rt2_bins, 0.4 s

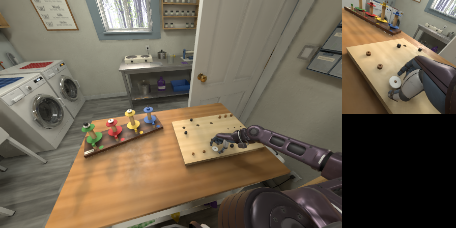R 292 -430 37, 1 35 -94, 100 5 3, 27, tips 12 12 104, 12 67 106, 5 36 62, -9 34 55, -18 32 50. Base. Head -32 39. Camera 121 -49 550, 65 -41 -63, -53 -85 0

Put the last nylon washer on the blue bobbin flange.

0 128 129 127 128 128 128 204 128 134 128 128 120 129 128 128 128 128 128 128 128 128 128 128 128 128 128 128
